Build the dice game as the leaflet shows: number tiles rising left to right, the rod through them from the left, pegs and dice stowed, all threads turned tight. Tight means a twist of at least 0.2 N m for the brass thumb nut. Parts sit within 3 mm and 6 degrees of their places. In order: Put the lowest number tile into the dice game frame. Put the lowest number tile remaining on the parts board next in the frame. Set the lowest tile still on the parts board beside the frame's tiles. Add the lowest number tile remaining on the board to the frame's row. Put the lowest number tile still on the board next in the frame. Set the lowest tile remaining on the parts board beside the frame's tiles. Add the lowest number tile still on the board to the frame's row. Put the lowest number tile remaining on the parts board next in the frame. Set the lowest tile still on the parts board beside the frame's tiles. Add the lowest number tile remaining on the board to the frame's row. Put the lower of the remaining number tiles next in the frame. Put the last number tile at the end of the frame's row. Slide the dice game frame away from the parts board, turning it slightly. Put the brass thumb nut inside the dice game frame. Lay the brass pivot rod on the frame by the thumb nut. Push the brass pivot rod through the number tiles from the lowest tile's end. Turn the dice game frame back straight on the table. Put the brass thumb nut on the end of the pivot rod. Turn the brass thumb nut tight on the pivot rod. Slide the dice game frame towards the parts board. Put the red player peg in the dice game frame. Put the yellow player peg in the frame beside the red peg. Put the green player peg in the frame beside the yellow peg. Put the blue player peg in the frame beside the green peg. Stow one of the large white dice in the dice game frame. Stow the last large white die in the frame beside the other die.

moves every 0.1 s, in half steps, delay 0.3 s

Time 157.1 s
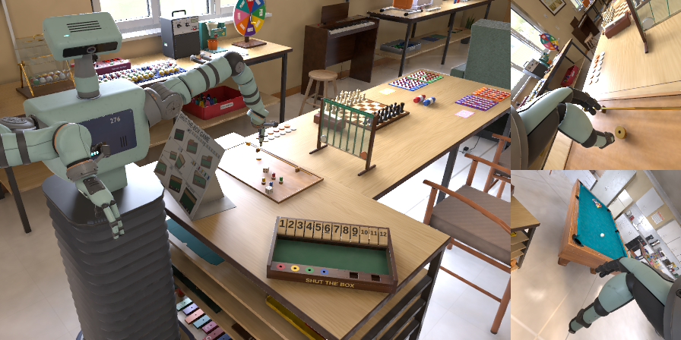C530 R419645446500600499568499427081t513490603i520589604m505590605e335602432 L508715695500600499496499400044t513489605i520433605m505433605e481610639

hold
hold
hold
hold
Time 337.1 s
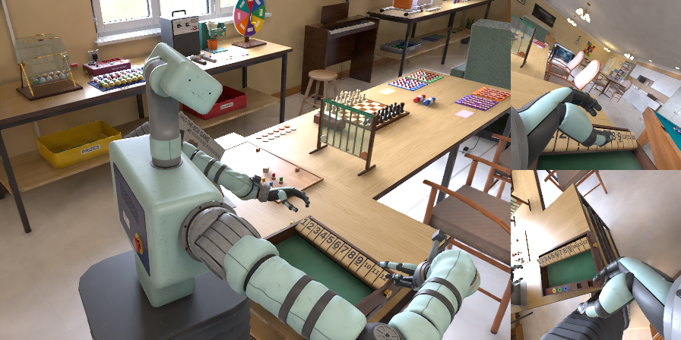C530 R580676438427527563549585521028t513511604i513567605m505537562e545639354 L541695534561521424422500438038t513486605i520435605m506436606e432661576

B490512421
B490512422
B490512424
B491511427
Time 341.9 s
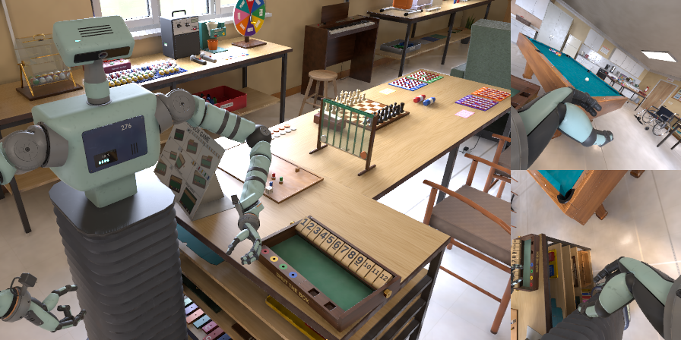C530 R408676416544527586532585458028t513511604i513567605m505537562e318639429 L491695476441523423421503561038t513486605i520435605m506436606e505661592

L495478495482514439500e515474478
L489474496478520431500e515468478
L484472500475526426500e517464474
L477474507471532420500e518456473
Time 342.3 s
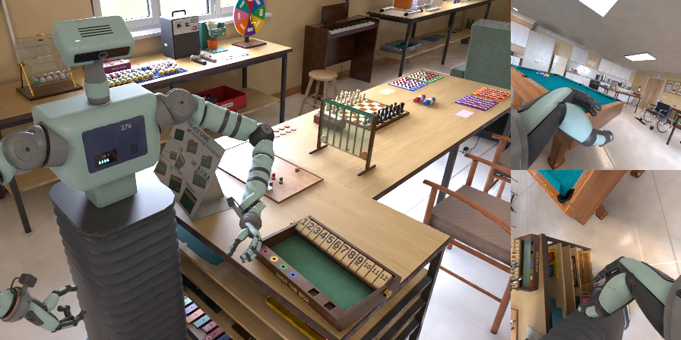C530 R408676416544527586532585458028t513511604i513567605m505537562e318639429 L492693474445534424430532564038t513486605i520435605m506436606e508657588

L471480515469540417500e518452473
L469486526466548415500e516450472
L468496538468554415500e515444474
L469508554471560416500e513442475
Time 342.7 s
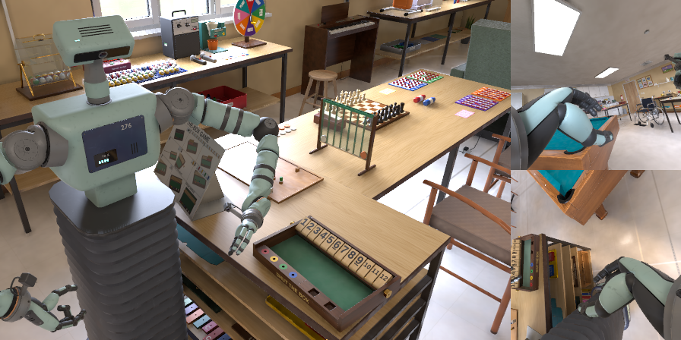C530 R408676416544527586532585458028t513511604i513567605m505537562e318639429 L488689474455549425474573563038t513486605i520435605m506436606e512649584

L479520568475568419500e511438475
L496530583482574422500e507440478
L516538595489576427500e504440483
L536540605497576433500e502442483
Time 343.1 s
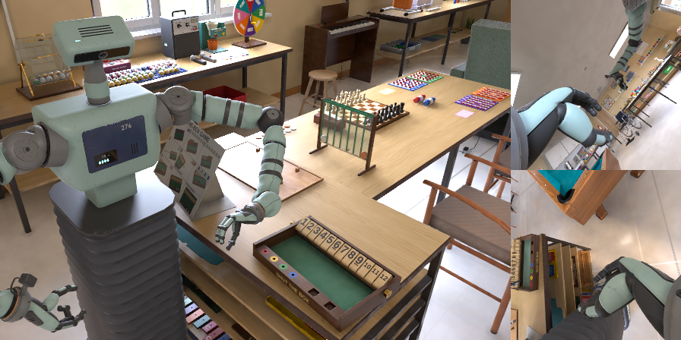C530 R408676416544527586532585458028t513511604i513567605m505537562e318639429 L482689482462558428548579538038t513486605i520435605m506436606e515638579

L559538612506574437500e500444484
L575530612513570442500e498446484
L587518609518564446500
L594506606524558451500
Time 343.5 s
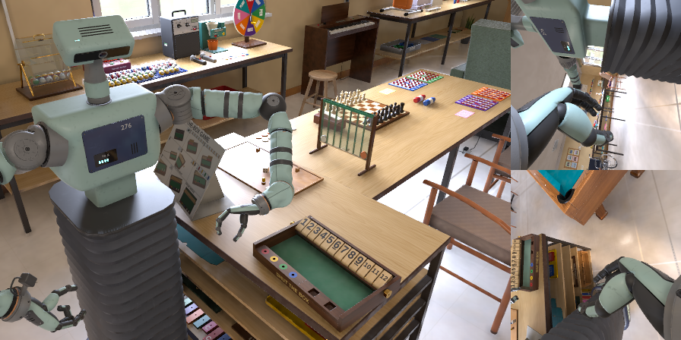C530 R408676416544527586532585458028t513511604i513567605m505537562e318639429 L485697503462573443591540490038t513486605i520435605m506436606e516625576

L597494599527550457500
L592484588528542463500
L583476577527534467500
L570474564524528472500
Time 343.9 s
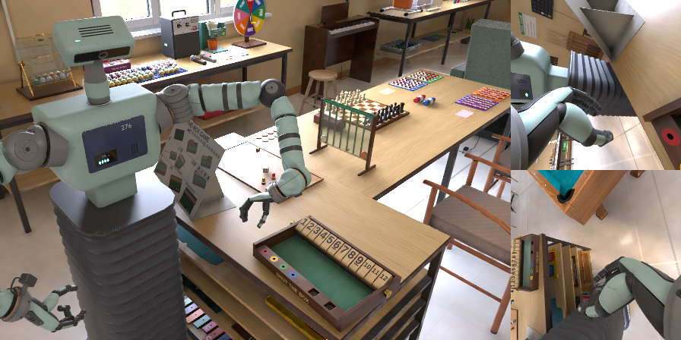C530 R408676416544527586532585458028t513511604i513567605m505537562e318639429 L504703528474591469585507448038t513486605i520435605m506436606e515614576

L557476551522522479500e495482497
L541478538517514484500e498490498
L526484523512508489500e499494494
L510492510
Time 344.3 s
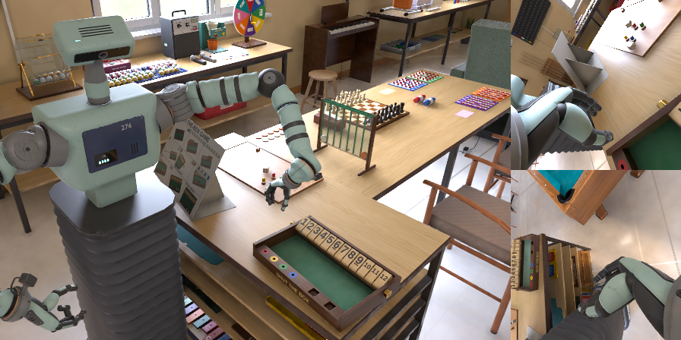C530 R408676416544527586532585458028t513511604i513567605m505537562e318639429 L523699546492599491569499428038t513486605i520435605m506436606e514606576

L501498504502502498500
L498498500
hold
hold
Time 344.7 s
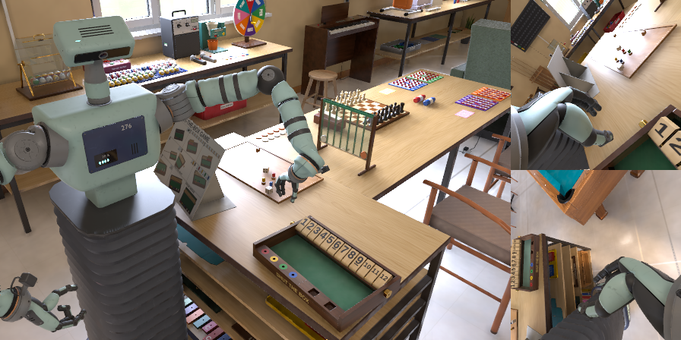C530 R408676416544527586532585458028t513511604i513567605m505537562e318639429 L530696552499600500563500423038t513486605i520435605m506436606e513604576

hold
hold
L498498502
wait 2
L498516500t500496500i500503500m500504500e505518495
L500536498t500497499i500501500m500502499e509536494
L501554496t500491499i500504500m500505499e512556491
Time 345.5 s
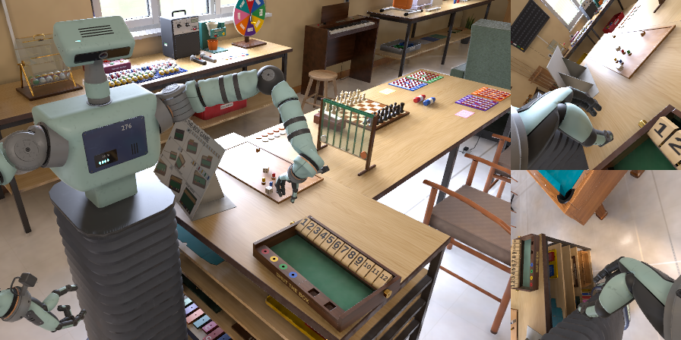C530 R408676416544527586532585458028t513511604i513567605m505537562e318639429 L530696552500600500563500422038t513486605i520435605m506436606e513604576

Re502504500 L501568494498502500500t500497500m500502500e509562486
L501576494t500495500m500503500
L501574494500502498500t500501500m500500501
L501570496500502498500
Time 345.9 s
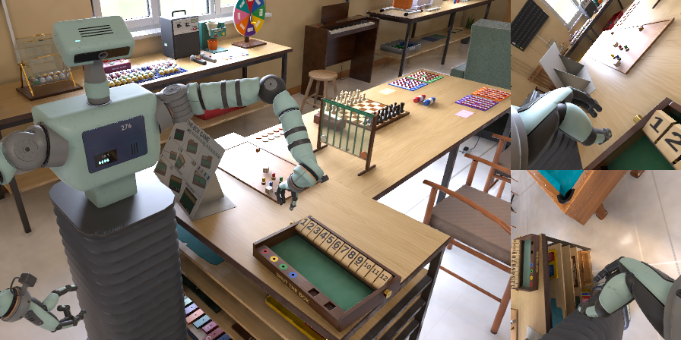C530 R408676416544527586532585458028t513511604i513567605m505537562e318639429 L530706550500600501563501422029t513481604i520438605m506440605e515611575

L501562496m500499500
L500548498
L498530502
L498514502
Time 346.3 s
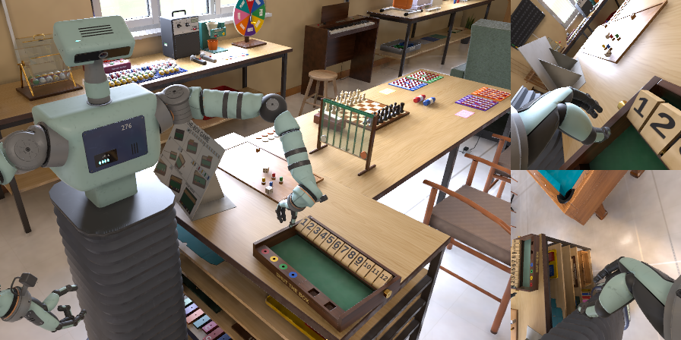C530 R408676416544527586532585458028t513511604i513567605m505537562e318639429 L530723549499600501562501421027t513480604i520440605m506440606e516624569

hold
L498498502500502500500
hold
hold
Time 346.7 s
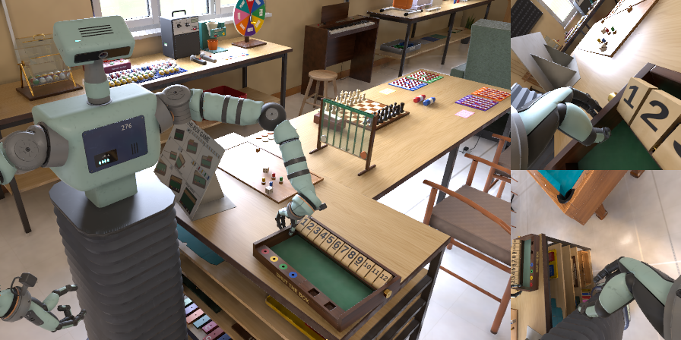C530 R408676416544527586532585458028t513511604i513567605m505537562e318639429 L530729549500600500562500421028t513481604i520440605m506440605e515631567

Lt500498500i500502500m500503500
Lt500496500i500505500m500505500
Lm500505500
Lt500497500i500505500m500505500
Lt500497500i500505500m500505500
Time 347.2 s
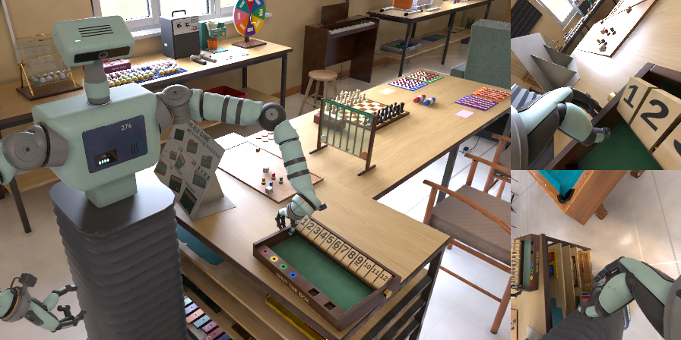C530 R408676416544527586532585458028t513511604i513567605m505537562e318639429 L530729549500600500561500421027t513480604i520440605m506441605e515631567

Li500505500m500505500
Lt500497500i500505500m500505500
Lt500497500i500505500m500505500
Lt500497500i500505500m500506500
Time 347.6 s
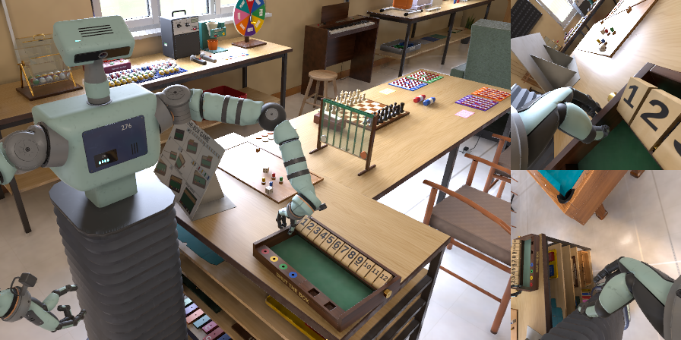C530 R408676416544527586532585458028t513511604i513567605m505537562e318639429 L530729549500600500561500421017t513476604i520447605m506447605e515631567

Lt500497501i500501500m500500499
Lt500494498i499504498m499504497
L500498500t502481493i498510496m499510495
Lt503471486i497516493m499516492
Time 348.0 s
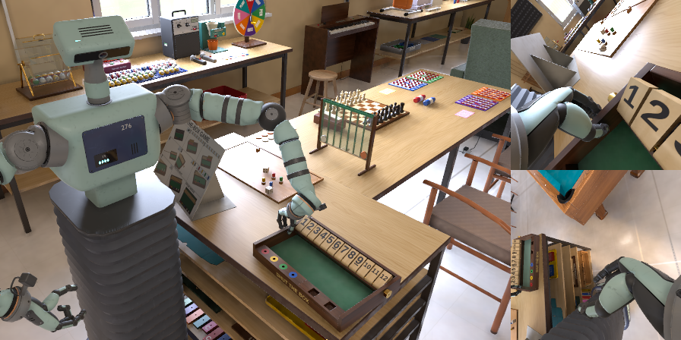C530 R408676416544527586532585458028t513511604i513567605m505537562e318639429 L530729549500600500561500421010t513474604i520451606m506452606e515631567

Lt504470484i496517492m499517491
L498496502t504469484i495517492m500517491
L492496510
L480496521500498498500i494517492
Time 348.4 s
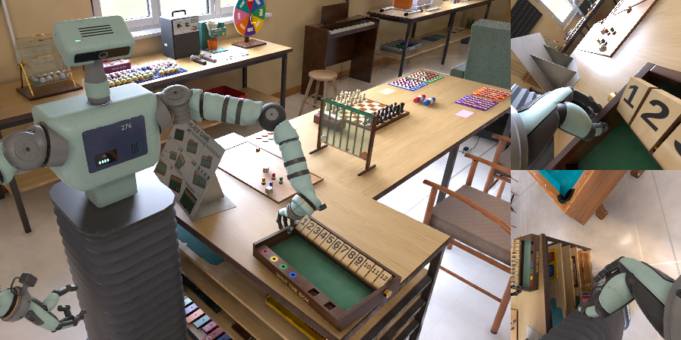C530 R408676416544527586532585458028t513511604i513567605m505537562e318639429 L530729549500600500561501421006t513471604i523453605m503453605e515631567

L465496537500496500500t504467483i499515493
L452496552500496502500i499512494m500512493
L441496565500494502500i500510495m500509494
L434496571500494502500
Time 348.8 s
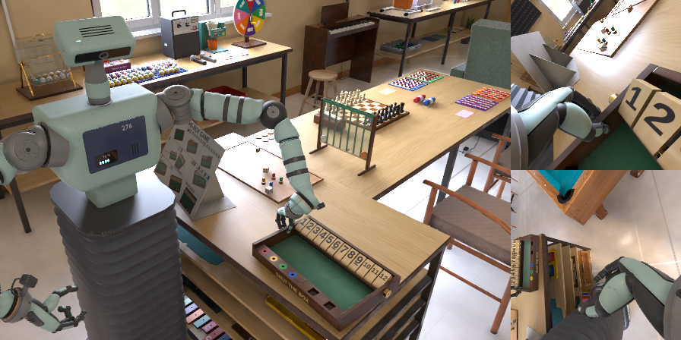C530 R408676415544527586532585458028t513511604i513567605m505537562e318639429 L529729550501600500561499421006t513476605i518457604m504457604e515630569

L432498571500494502500i501511495m498511493
L434498571502494502500i498511494
L436498570503494503500
L438498568503494503500m498509494
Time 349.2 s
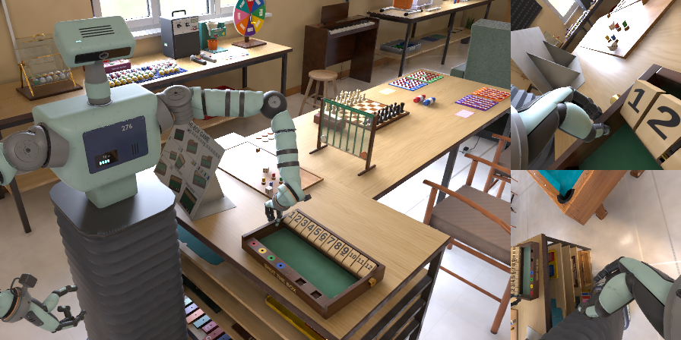C530 R408676416544527586532585458028t513511604i513567605m505537562e317639429 L518729562501600499564498423006t513477605i519459603m507458603e516625579

L442498561502494502500i500510495
L449498555
L459498544501496504500
L469498534m499510494e493504524
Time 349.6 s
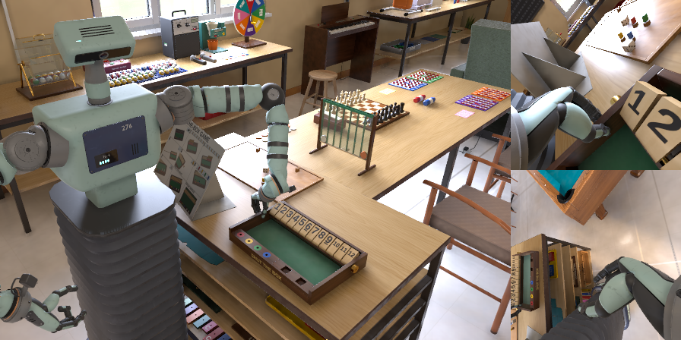C530 R408676416544527586532585458028t513511604i513567605m505537562e317639429 L506729574501600499567499426006t512478605i516460603m505459603e514623590

L479496523e495508515
hold
hold
hold
